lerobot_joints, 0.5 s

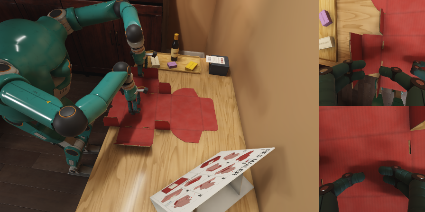R joints 103 52 -73 108 -106 82 -9, 520 -69 819, 22 5 -97, -1 -100 -5, 30, tips 0 -22 130, 12 20 131, -12 30 137. L joints 121 47 -77 94 -89 102 -18, 527 92 923, 9 23 -97, -1 -97 -24, 25, tips 0 22 130, 12 -20 131, -12 -20 130. Torso joints 383. Base. Camera 660 -677 1499, -4 68 -73, 100 8 3
{"right_j1.pos": 103.2, "right_j2.pos": 51.6, "right_j3.pos": -73.4, "right_j4.pos": 107.9, "right_j5.pos": -106.0, "right_j6.pos": 82.1, "right_j7.pos": -8.9, "right_grip.pos": 24, "right_thumb_x.pos": 0.0, "right_thumb_y.pos": -21.9, "right_thumb_z.pos": 129.7, "right_index_x.pos": 11.5, "right_index_y.pos": 20.4, "right_index_z.pos": 130.8, "right_middle_x.pos": -11.5, "right_middle_y.pos": 29.8, "right_middle_z.pos": 136.7, "left_j1.pos": 120.5, "left_j2.pos": 46.6, "left_j3.pos": -77.1, "left_j4.pos": 94.0, "left_j5.pos": -88.9, "left_j6.pos": 101.6, "left_j7.pos": -18.2, "left_grip.pos": 20, "left_thumb_x.pos": 0.0, "left_thumb_y.pos": 22.0, "left_thumb_z.pos": 129.9, "left_index_x.pos": 11.5, "left_index_y.pos": -19.8, "left_index_z.pos": 130.9, "left_middle_x.pos": -11.5, "left_middle_y.pos": -20.4, "left_middle_z.pos": 130.3, "t1.pos": 383.2, "forward.pos": 0.0, "left.pos": 0.0, "turn_left.pos": 0.0}

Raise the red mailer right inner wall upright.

{"right_j1.pos": 102.2, "right_j2.pos": 69.1, "right_j3.pos": -64.7, "right_j4.pos": 109.4, "right_j5.pos": -89.1, "right_j6.pos": 80.7, "right_j7.pos": -24.9, "right_grip.pos": 21, "right_thumb_x.pos": 0.0, "right_thumb_y.pos": -22.0, "right_thumb_z.pos": 129.7, "right_index_x.pos": 11.5, "right_index_y.pos": 20.6, "right_index_z.pos": 130.7, "right_middle_x.pos": -11.5, "right_middle_y.pos": 20.8, "right_middle_z.pos": 131.7, "left_j1.pos": 120.8, "left_j2.pos": 45.2, "left_j3.pos": -78.1, "left_j4.pos": 97.9, "left_j5.pos": -90.0, "left_j6.pos": 90.3, "left_j7.pos": -11.8, "left_grip.pos": 20, "left_thumb_x.pos": 0.0, "left_thumb_y.pos": 22.1, "left_thumb_z.pos": 129.6, "left_index_x.pos": 11.5, "left_index_y.pos": -20.1, "left_index_z.pos": 130.9, "left_middle_x.pos": -11.5, "left_middle_y.pos": -21.3, "left_middle_z.pos": 130.2, "t1.pos": 385.6, "forward.pos": -0.1, "left.pos": 0.0, "turn_left.pos": 0.0}
